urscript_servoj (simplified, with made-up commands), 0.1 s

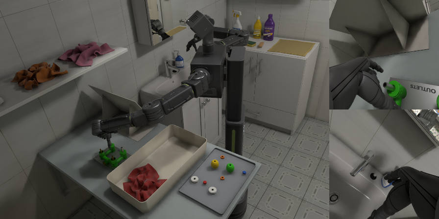R joints 92 131 -82 127 -100 64 -155, 273 -536 207, 0 0 -100, 90 -43 0, 81, tips 13 -10 103, 18 89 104, 3 90 105, -11 90 102, -24 88 86. L joints 83 63 -98 52 135 -72 -87, 539 456 80, 0 -1 -100, -41 91 -1, 55, tips 13 7 104, 13 -85 105, 6 -36 63, -8 -34 55, -18 -33 50. Torso joints 742. Base. Camera -204 1449 1038, 30 -78 -55, -95 -29 -11
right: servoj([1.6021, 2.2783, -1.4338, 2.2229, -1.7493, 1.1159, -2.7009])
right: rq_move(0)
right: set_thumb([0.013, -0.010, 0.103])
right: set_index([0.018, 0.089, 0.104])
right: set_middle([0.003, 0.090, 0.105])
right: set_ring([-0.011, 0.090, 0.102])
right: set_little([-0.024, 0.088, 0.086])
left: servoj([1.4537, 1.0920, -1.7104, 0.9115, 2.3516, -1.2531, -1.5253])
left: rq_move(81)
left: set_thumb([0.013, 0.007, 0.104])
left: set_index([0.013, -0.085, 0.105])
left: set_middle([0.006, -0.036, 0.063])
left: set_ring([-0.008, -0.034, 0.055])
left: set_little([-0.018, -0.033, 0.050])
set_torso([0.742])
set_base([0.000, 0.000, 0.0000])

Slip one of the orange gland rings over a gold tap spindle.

left: servoj([1.5076, 1.1382, -1.7078, 1.0245, 2.3083, -1.2424, -1.4310])
left: rq_move(137)
left: set_thumb([0.013, -0.005, 0.095])
left: set_index([0.013, -0.070, 0.093])
set_base([0.000, 0.000, -0.0001])
